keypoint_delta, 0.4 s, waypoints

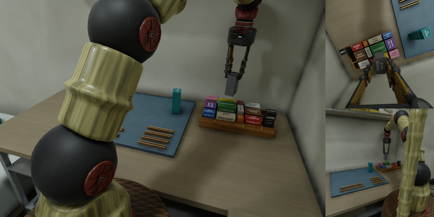R 302 297 841, -1 100 0, -83 -1 56, 35. Base. Camera 515, 1 49 87, 100 -1 0

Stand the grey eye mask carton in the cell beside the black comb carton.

R642505419503500517497500483 B500500500
